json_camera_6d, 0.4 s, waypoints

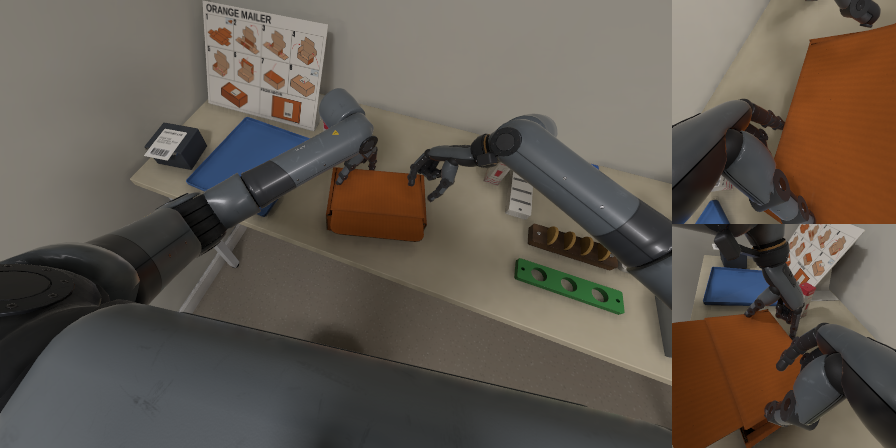R 205 -85 649, -30 70 65, -55 -69 48, 25, tips 17 18 124, 26 75 125, 6 44 75, -13 41 67. L 53 -139 755, -21 62 76, -70 44 -56, 71, tips 16 13 122, 29 -105 124, 6 -44 75, -13 -40 66. Base. Camera 670, 0 -50 -87
{"right": {"position": [0.205, -0.085, 0.649], "rotation": [-0.779, 0.213, -0.590, -0.549, -0.685, 0.479], "gripper": 0.025, "thumb": [0.017, 0.018, 0.124], "index": [0.026, 0.075, 0.125], "middle": [0.006, 0.044, 0.075], "ring": [-0.013, 0.041, 0.067]}, "left": {"position": [0.053, -0.139, 0.755], "rotation": [0.678, 0.652, -0.338, -0.703, 0.442, -0.557], "gripper": 0.071, "thumb": [0.016, 0.013, 0.122], "index": [0.029, -0.105, 0.124], "middle": [0.006, -0.044, 0.075], "ring": [-0.013, -0.040, 0.066]}, "base": [0.000, 0.000, 0.000]}

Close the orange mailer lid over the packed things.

{"right": {"position": [0.160, -0.023, 0.613], "rotation": [-0.541, 0.633, -0.554, -0.835, -0.483, 0.265], "gripper": 0.024, "thumb": [0.017, 0.018, 0.123], "index": [0.026, 0.074, 0.125], "middle": [0.006, 0.044, 0.075], "ring": [-0.013, 0.041, 0.066]}, "left": {"position": [0.053, -0.139, 0.756], "rotation": [0.679, 0.652, -0.338, -0.703, 0.444, -0.555], "gripper": 0.071, "thumb": [0.018, 0.012, 0.121], "index": [0.029, -0.105, 0.124], "middle": [0.006, -0.044, 0.074], "ring": [-0.013, -0.040, 0.066]}, "base": [0.000, 0.000, 0.000]}
